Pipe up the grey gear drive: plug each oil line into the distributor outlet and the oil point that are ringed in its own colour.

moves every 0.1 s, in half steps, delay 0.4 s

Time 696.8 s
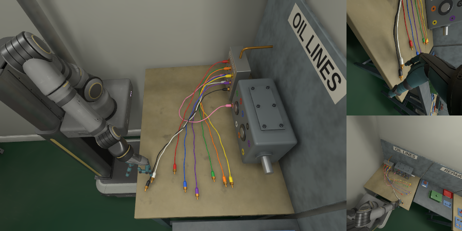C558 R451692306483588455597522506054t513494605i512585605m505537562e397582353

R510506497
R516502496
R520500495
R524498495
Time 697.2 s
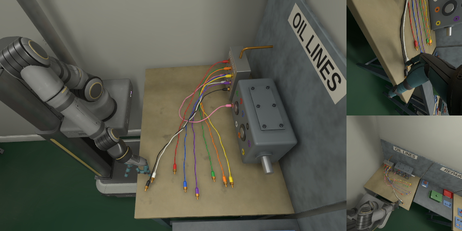C558 R449696307483588456597523507054t513494605i512585605m505537562e397583349

R523498493
R524498495
R523500493
R523500493
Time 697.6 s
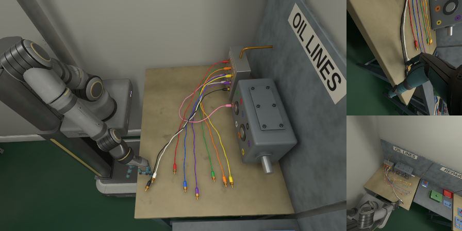C558 R451697306482588456597523507054t513494605i512585605m505537562e398584348

R523500493
R516496496
R508488499
R500478500
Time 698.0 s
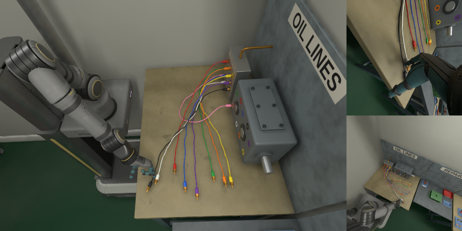C558 R455696305482588456597523507054t513494605i512585605m505537562e402584348

R496472503
R496476501
hold
R500494500
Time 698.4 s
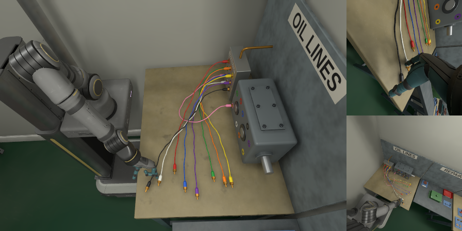C558 R457696304482588456597523507054t513494605i512585605m505537562e403583348

hold
hold
hold
hold
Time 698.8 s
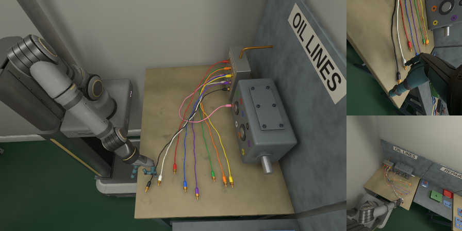C558 R456692305482588456597523507054t513494605i512585605m505537562e402582351

R508494499496504497500t500504499i500496499
R514490498491510495500t500508495i500490491
R522486499487514492500t500511490i500489489
R526488499485516490500t500511487i501490487
R528490500485516490500t500510490i501490493
R528494498485516490500t501510494i501490497e521500503
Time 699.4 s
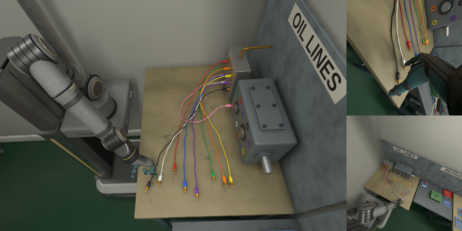C558 R457692305483588456597522506050t513497605i512581605m505537562e402582351

R530496498485516490500t501510497i501491499
R530500498485516490500t500506499
R530504498485518490500t500503500i501495500
R530506498485518490500t500504500i500496500
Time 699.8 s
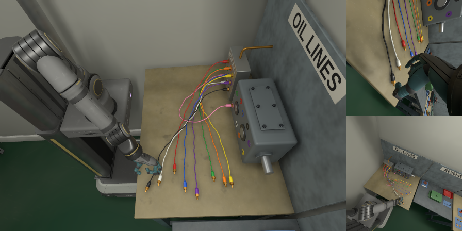C558 R460690304483585450598517496028t513511592i513566592m505537562e405581354

R528508498485518490500t500501500
R528510498485516490500t501502500
R528512498484516488500t500502500
R526512499485516490500t500503499i501496498m500500499
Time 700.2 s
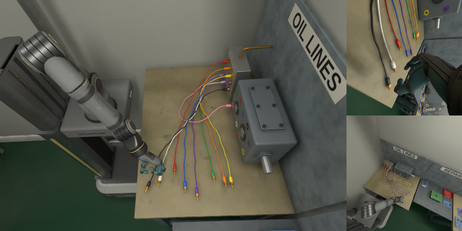C558 R466690304483581445598510485016t514519591i514557592m505537562e410582352

R518508500489512491500t500501500i500501500m500499500
Rt500501500i500501500
R504502499
hold
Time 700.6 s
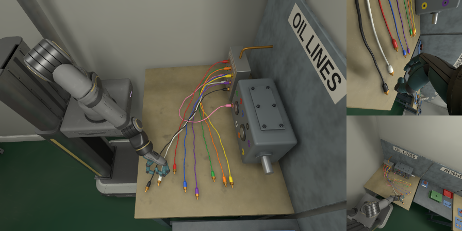C558 R470692303483578440597503476012t514522590i514556591m505537562e413585347

hold
R502500500m500501500
hold
hold
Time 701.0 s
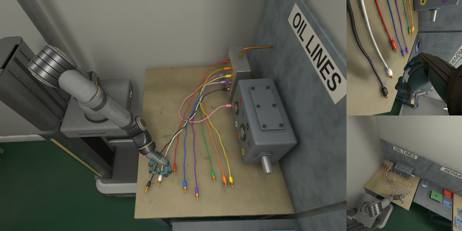C558 R471692303482576438596500473011t514523590i515556591m505536562e415587345

R502508498500498500500t501501500
R501520496500494500500t501505498i501495498m500500499
R501530494500490502500t500502500i500498500m500499500
R501536494500488502500t500503499i500497499
R501534494500490500500t501509497i501492497m500500498e495528460
R502532498500492500500t500499500i500500501m500501500e495528462
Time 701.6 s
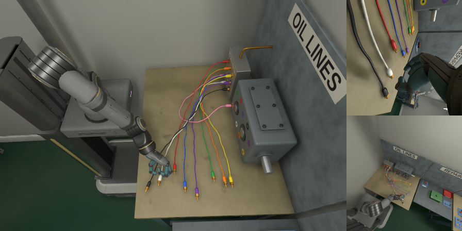C558 R471693303483576438596500473011t514523590i515556591m505537562e415587345

R500528498t501505498i501494498m500500499
R500526500t499496502i499503502m500500501
R500522500m500500501
R502522500
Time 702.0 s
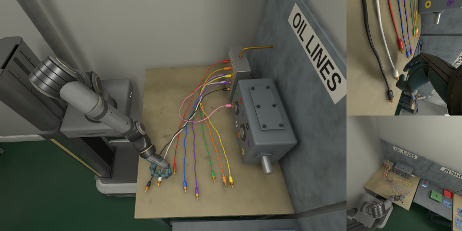C558 R471698302486576437598500479001t515530588i515550589m505537561e415592338

Rt501498502
hold
R500504500i500501501
hold
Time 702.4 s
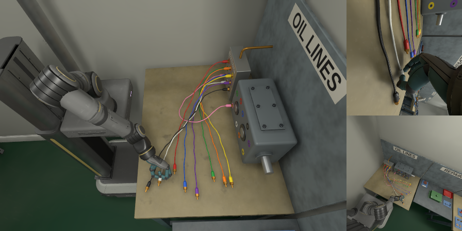C558 R471702302487576437598501480004t514527590i515552591m505537562e415594335

hold
Rt501502501i500498501
Rt501504501i501496501
Rt501504500
Rt501502500i501495500
Rt501502498i500497498
Rt501506496i501493496m500500497
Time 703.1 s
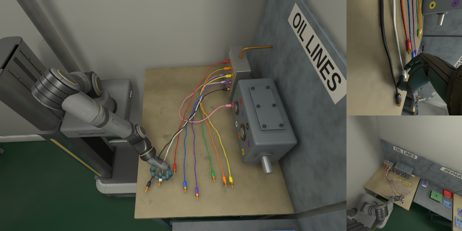C558 R471703302487576437598500480005t514526590i515552591m505537562e415595334

R498502500t502510494i502490494
R500486502500498502500i502491496
R505468505500494502500m500500497
R518444514499480504500t501509496i501491496
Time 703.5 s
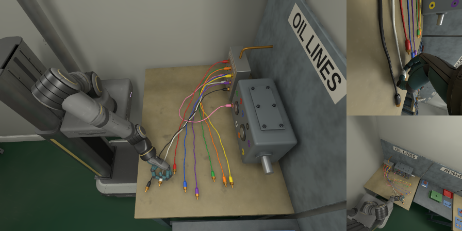C558 R471702302487576437598500480003t514528591i515550592m505537562e415595334

R530430528497464506500t501506498i500494497m500500497
R548430546495448511500t501503499i500496498m500500497
R564438560494438513500
R578454572494434515500m500500498e497476539
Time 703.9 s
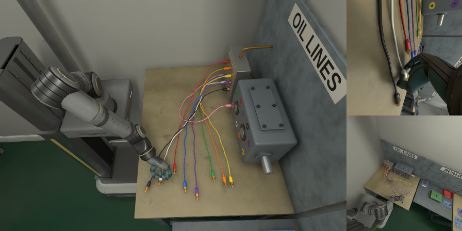C558 R472700302487576437598501482002t515529589i516550591m505537558e414592337

R585468578494432515500t500504499m500500498
R589480581494432515500
R592486583494430513500t500504498m500501498
R592490583494430513500
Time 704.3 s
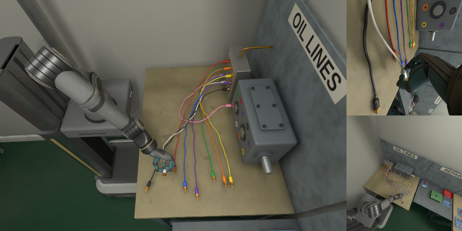C558 R478691308498575434600505503002t515529590i515550591m506537555e413586346

R592494583494430513500
R592496583494432513500t501506498i501495498
R592498583494432513500t501507497i501494497
R592500583494432513500t501508497i501493497
